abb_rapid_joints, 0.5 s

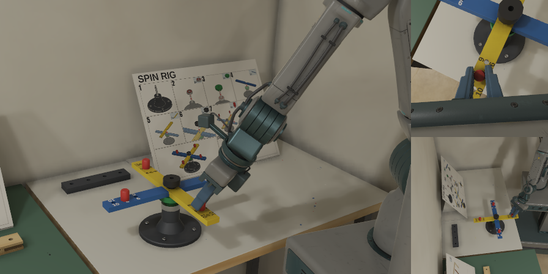R joints -64 10 4 139 -77 14 100, 262 365 128, 38 34 -86, 66 -75 0, 17. Torso joints 484. Camera -607 749 641, 85 -38 -37, -39 -92 5
MoveAbsJ [-64.3,9.8,3.8,139.4,-77.3,13.8,99.8], vmax, fine, tool0;
g_MoveTo 16.6;
Set_torso [484.4];

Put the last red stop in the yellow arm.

MoveAbsJ [-63.9,8.9,4.3,139.7,-75.0,14.0,97.6], vmax, fine, tool0;
g_MoveTo 33.6;
